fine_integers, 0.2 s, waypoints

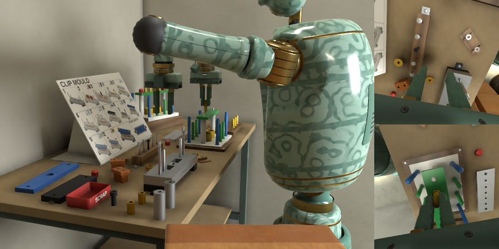R 425 -88 987, 0 -1 -100, 98 18 0, 11. L 461 156 991, 1 0 -100, -99 -17 -1, 34. Base. Camera -178 1209 1198, 45 -87 -20, -88 -47 1
42499,-8835,98653,20085,24115,-118,1073,46110,15646,99056,-23987,20245,-95,3421,0,0,0

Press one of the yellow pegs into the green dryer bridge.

42533,-8841,98487,20084,24119,-95,9,46101,15658,99057,-23991,20245,-99,3421,-8,2,1
